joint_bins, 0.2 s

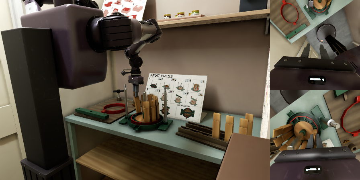R joints 95 -4 -116 58 -69 22 -2, 543 26 179, -6 3 -100, 41 91 0, 8. L joints 158 39 -115 127 -76 53 135, 332 138 479, 0 0 -100, -63 -78 0, 34. Torso joints 854. Base. Camera -444 -628 495, 81 54 -23, 54 -84 -5

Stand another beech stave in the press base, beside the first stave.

124 126 127 125 130 127 129 0 128 128 128 128 128 128 128 79 128 128 128 128
